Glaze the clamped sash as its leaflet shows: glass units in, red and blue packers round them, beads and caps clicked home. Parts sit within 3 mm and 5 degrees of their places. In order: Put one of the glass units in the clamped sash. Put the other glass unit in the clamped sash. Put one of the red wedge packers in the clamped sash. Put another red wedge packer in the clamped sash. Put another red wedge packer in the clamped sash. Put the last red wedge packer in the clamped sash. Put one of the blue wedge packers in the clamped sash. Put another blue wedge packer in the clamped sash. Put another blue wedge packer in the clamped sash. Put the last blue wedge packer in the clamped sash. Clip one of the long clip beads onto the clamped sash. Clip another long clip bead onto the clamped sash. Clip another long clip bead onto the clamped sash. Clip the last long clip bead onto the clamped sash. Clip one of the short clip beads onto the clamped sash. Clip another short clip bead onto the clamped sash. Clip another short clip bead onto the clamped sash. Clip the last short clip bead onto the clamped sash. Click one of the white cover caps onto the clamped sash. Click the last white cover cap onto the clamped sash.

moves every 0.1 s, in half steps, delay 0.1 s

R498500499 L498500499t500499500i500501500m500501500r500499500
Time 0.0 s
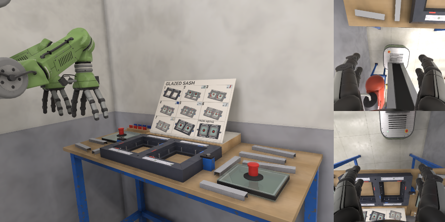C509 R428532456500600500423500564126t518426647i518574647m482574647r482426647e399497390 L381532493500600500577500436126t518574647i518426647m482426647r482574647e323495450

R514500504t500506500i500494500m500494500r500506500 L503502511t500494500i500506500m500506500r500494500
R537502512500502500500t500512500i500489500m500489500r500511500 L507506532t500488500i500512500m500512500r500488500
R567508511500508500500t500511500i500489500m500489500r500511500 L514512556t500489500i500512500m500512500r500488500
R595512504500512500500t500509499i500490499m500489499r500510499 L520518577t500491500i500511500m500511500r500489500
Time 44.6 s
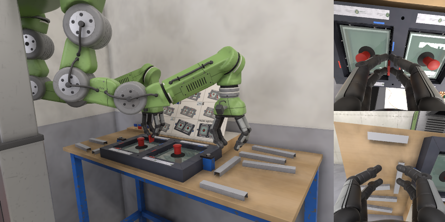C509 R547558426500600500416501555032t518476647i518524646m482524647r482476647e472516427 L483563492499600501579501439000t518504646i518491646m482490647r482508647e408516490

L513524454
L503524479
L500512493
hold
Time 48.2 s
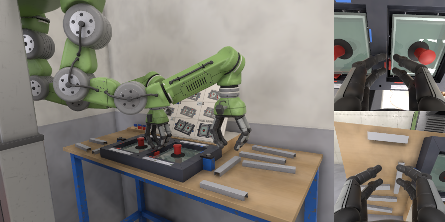C509 R547558426500600500416500555032t518476647i518524646m482524647r482476647e472516426 L487570480500600500577500436014t518515646i518485647m482485646r482515647e411519486

L470460564500492500500
L457478595500486500500
L448492609499478502500
L445498614501470503500
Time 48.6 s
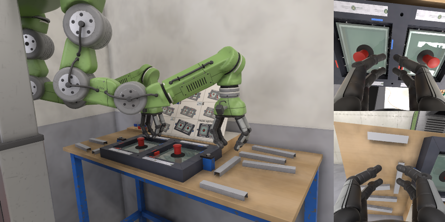C509 R547558426500600500416500555032t518476647i518524646m482524647r482476647e472516426 L480563496501600499581499442015t518516646i518485647m482484646r482515647e406517491

L445500614501460503500
L447500615502452501500
L445500614502446501500
L444500613502442501500
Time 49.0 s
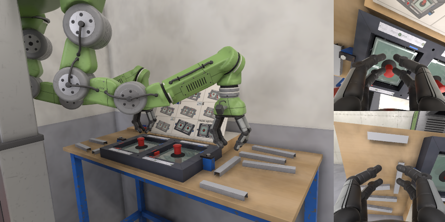C509 R547558426500600500416500555032t518476647i518524646m482524647r482476647e472516426 L469563520501600499595499470015t518516646i518485647m482484646r482515647e398518498

L444500616502440501500
L444500616501440503500
L452500618501440503500
L462500621502440501500
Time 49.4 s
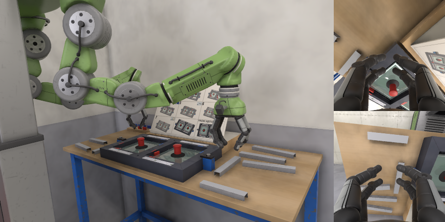C509 R547558426500600500416500555032t518476647i518524646m482524647r482476647e472516426 L457563544500600499599500513015t518516646i518485647m482484646r482515647e394519504

L474500624502442501500
L482498626502444501500
Re500502500 L487498626502446501500e530476573
L487498626503452499500
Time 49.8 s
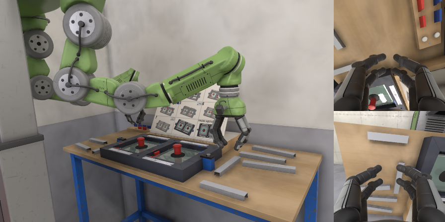C509 R547558426500600500416500555032t518476647i518524646m482524647r482476647e472516426 L452563571500600498585501553015t518516646i518485647m482484646r482515647e398518517

L487498626504460500500
L488500625504468500500
L489508614503478499500
L491518599504486498500
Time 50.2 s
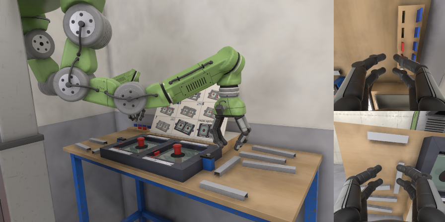C509 R547558427500600500416500555032t518476647i518524646m482524647r482476647e472516426 L450564597499600499568502574015t518516646i518485647m482484646r482515647e404511535

L492532565
L495538532
L498526508
L499508502
